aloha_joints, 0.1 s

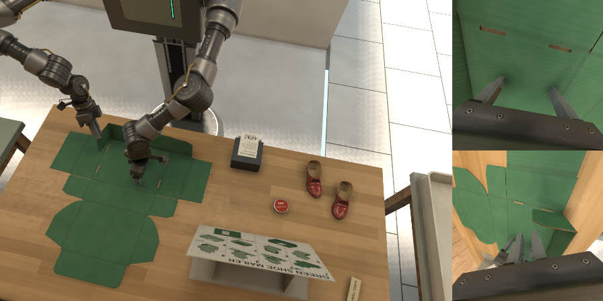R joints 94 31 -121 120 -46 -30 59, 493 -158 139, 35 22 -91, -87 -29 -40, 16. L joints 76 -2 -114 56 -57 5 58, 562 14 16, -1 -14 -99, 100 -6 0, 90. Torso joints 800. Base. Camera 1002 375 1144, -47 -3 -88, -16 99 5
[1.325, -0.043, -1.981, 0.972, -0.991, 0.084, 1.017, 0.82, 1.635, 0.544, -2.115, 2.090, -0.795, -0.519, 1.035, 0.14, 0.800, 0.000, 0.000, 0.000]

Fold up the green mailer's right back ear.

[1.304, -0.050, -1.993, 0.944, -0.973, 0.090, 1.000, 0.82, 1.649, 0.543, -2.137, 1.999, -0.794, -0.464, 0.811, 0.12, 0.800, 0.000, 0.000, 0.000]
